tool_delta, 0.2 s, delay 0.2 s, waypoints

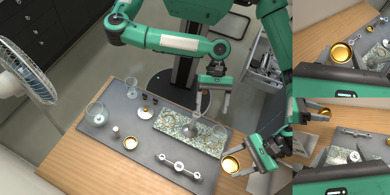R 233 665 376, -6 69 -72, -100 0 8, 82. L 275 702 190, -75 64 -18, -24 -1 97, 58. Base. Camera 925, 0 84 54, 100 0 0

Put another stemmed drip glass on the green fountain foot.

R480580449506500494499 L500500499502500499494 B500500500
